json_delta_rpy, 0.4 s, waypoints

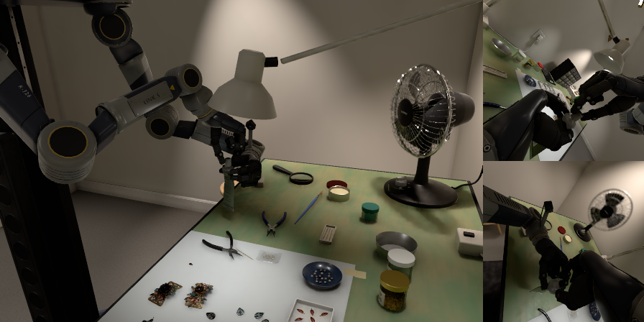R 418 175 194, 0 -4 -100, 64 76 -3, 11, tips 12 28 124, 19 64 125, 7 43 71, -10 42 63, -22 40 57. L 419 175 153, -37 -93 5, -93 37 1, 26, tips 15 -25 124, 24 -66 125, 6 -66 125, -10 -43 56, -22 -42 51. Camera 811 -621 518, -38 85 -35, 92 40 -4

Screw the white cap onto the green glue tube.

{"right": {"position": {"x": -0.8, "y": -0.5, "z": -0.4}, "rotation": {"roll": -0.1, "pitch": 0.1, "yaw": 0.0}, "grip": 0.00, "thumb": {"thumb_x": -6.0, "thumb_y": 11.9, "thumb_z": -0.4}, "index": {"index_x": 6.6, "index_y": -11.0, "index_z": -1.4}, "middle": {"middle_x": 0.0, "middle_y": 0.1, "middle_z": 1.6}, "ring": {"ring_x": 0.0, "ring_y": 0.0, "ring_z": 2.9}, "little": {"little_x": 0.1, "little_y": 0.0, "little_z": 2.4}}, "left": {"position": {"x": -0.6, "y": -0.1, "z": 0.1}, "grip": 0.12, "thumb": {"thumb_x": 1.7, "thumb_y": -16.7, "thumb_z": -4.0}, "index": {"index_x": -1.0, "index_y": 7.7, "index_z": -1.9}, "middle": {"middle_x": -0.4, "middle_y": 8.3, "middle_z": -2.9}, "ring": {"ring_x": 0.2, "ring_y": 1.2, "ring_z": 0.4}, "little": {"little_x": 0.8, "little_y": 0.8, "little_z": 0.8}}}
